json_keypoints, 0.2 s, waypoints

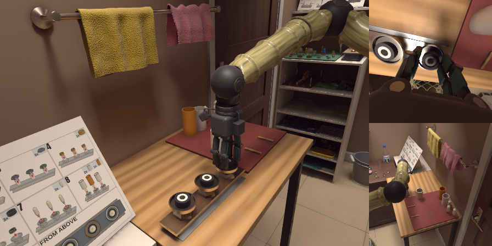R 682 -18 919, 0 -1 -100, -25 -97 1, 48. Camera 444 556 1315, 50 -76 -41, -85 -53 -6
{"arm": {"points": [682.2, -17.4, 1039.4, 690.4, 14.7, 919.1, 673.3, -51.0, 919.6]}}

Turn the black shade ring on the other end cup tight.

{"arm": {"points": [681.8, -17.0, 1038.7, 675.5, 15.6, 918.5, 688.1, -51.1, 918.9]}}
